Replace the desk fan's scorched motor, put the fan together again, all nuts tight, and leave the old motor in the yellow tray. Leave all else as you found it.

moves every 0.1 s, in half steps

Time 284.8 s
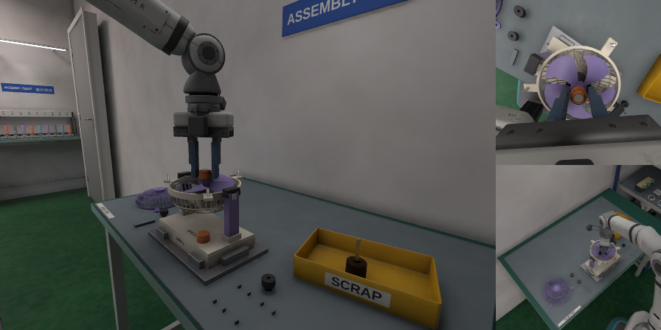C510 R478529374500600500600500493032e402434338

R500498500502378501500
R500500500500378500500
R498500499500378500500
R498500499500378500500
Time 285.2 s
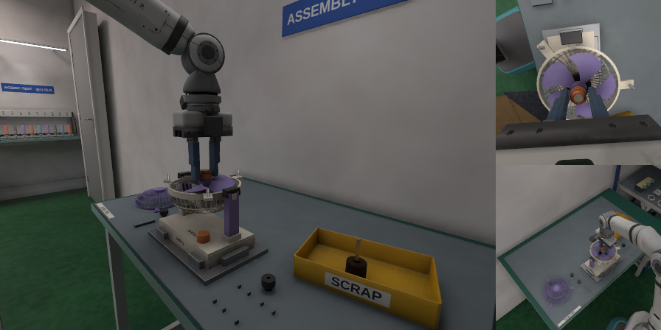C510 R478529374500600500568500573032e402434338

R500500500500378500500
R500500500500376500500
R500500500500392500484
R501500498500476500500
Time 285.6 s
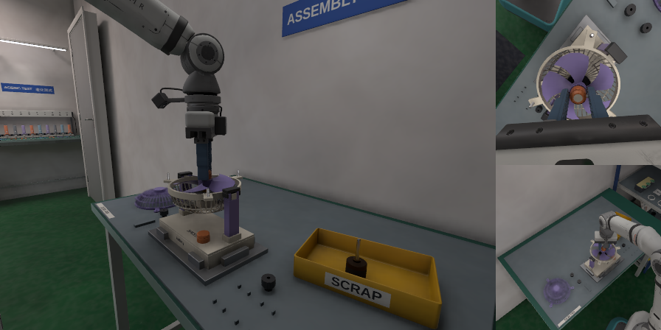C510 R478530374500600500498501600027e402434338

R500500500500568500500
R500500500500616500500
R500500500500624500500
R500500500500624500500
